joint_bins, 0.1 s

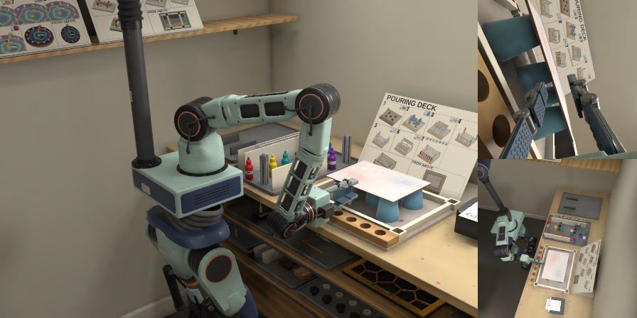R joints 65 72 -5 128 -71 -103 -106, 396 -244 954, 100 3 4, -4 -2 100, 36. Torso joints 428. Base. Camera -726 -1227 1647, 55 75 -37, 80 -60 -4

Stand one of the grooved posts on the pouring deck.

139 114 136 137 120 137 129 67 128 128 128 128
